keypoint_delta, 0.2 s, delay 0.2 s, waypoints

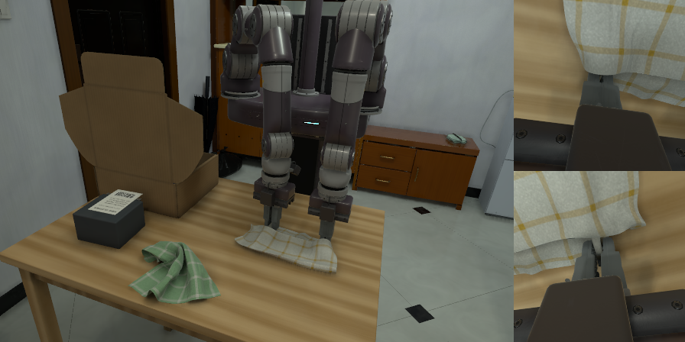R 59 496 778, 0 100 1, -87 -1 49, 10. L 189 496 715, -1 100 -1, -93 0 37, 2. Base. Camera 510, 2 41 91, 100 -4 0

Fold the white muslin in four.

R502502498495500504503499500 L499502501497500501505500497 B500501500
